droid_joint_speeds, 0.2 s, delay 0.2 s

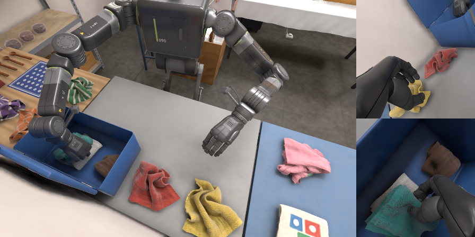R joints 93 21 -109 40 -72 76 114, 614 -267 843, -7 -55 -83, 11 83 -55, 8, tips 17 35 124, 21 59 126, 4 58 125, -13 53 123, -28 53 109. L joints 28 57 -15 112 -108 54 172, 512 265 943, 30 -22 -93, -76 53 -37, 30, tips 15 -24 124, 21 -70 125, 4 -69 125, -12 -70 122, -27 -71 110. Torso joints 262. Base. Camera 785 213 1514, -53 -14 -84, -24 97 0

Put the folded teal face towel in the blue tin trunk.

[-0.01, 0.00, 0.01, -0.01, 0.01, -0.01, -0.01, 1.00, 0.000, 0.000, 0.000, 0.000, 0.000, 0.000, 0.000, 0.000, 0.000, 0.000, 0.000, 0.000, 0.000, 0.000, 0.000, 0.00, 0.00, 0.00, 0.00, 0.00, 0.00, 0.00, 0.68, 0.000, 0.000, 0.000, 0.000, 0.000, 0.000, 0.000, 0.000, 0.000, 0.000, 0.000, 0.000, 0.000, 0.000, 0.000, 0.000, 0.000, 0.000, 0.00]
